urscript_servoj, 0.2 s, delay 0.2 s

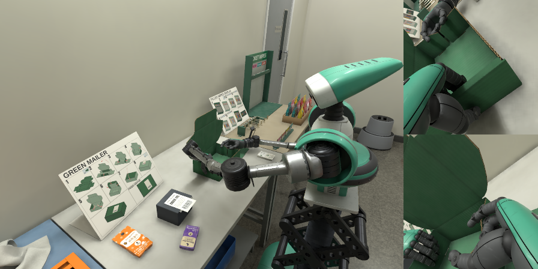R joints 14 32 -13 86 123 -39 -4, 547 -151 71, 9 99 -6, 100 -9 3, 29, tips 27 17 124, 18 79 126, 6 43 73, -10 41 65, -22 39 59. L joints 78 28 -80 61 113 -70 -74, 558 79 36, -1 -3 -100, 13 99 -4, 4, tips 15 -38 123, 21 -57 124, 5 -57 124, -12 -55 122, -28 -57 110. Torso joints 267. Base. Camera 54 990 758, 46 -78 -43, -86 -50 -1
servoj([0.2361, 0.5660, -0.2255, 1.5084, 2.1452, -0.6752, -0.0783]) # right
rq_move(178) # right
set_thumb([0.027, 0.017, 0.124]) # right
set_index([0.018, 0.079, 0.126]) # right
set_middle([0.006, 0.043, 0.073]) # right
set_ring([-0.010, 0.041, 0.065]) # right
set_little([-0.022, 0.039, 0.059]) # right
servoj([1.3663, 0.4930, -1.4016, 1.0621, 1.9808, -1.2181, -1.2938]) # left
rq_move(245) # left
set_thumb([0.015, -0.038, 0.123]) # left
set_index([0.021, -0.057, 0.124]) # left
set_middle([0.005, -0.057, 0.124]) # left
set_ring([-0.012, -0.055, 0.122]) # left
set_little([-0.028, -0.057, 0.110]) # left
set_torso([0.267])
set_base([0.000, 0.000, 0.0000])

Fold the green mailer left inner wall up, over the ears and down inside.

servoj([0.2480, 0.6334, -0.2361, 1.5981, 2.1127, -0.6467, 0.0365]) # right
rq_move(160) # right
set_thumb([0.015, 0.012, 0.124]) # right
set_index([0.015, 0.082, 0.126]) # right
set_middle([0.006, 0.044, 0.072]) # right
set_little([-0.021, 0.039, 0.058]) # right
servoj([1.3735, 0.4660, -1.4287, 1.0433, 1.9426, -1.2195, -1.2671]) # left
rq_move(254) # left
set_thumb([0.018, -0.056, 0.116]) # left
set_index([0.020, -0.050, 0.122]) # left
set_middle([0.005, -0.054, 0.123]) # left
set_ring([-0.012, -0.052, 0.121]) # left
set_base([0.000, 0.000, 0.0001])
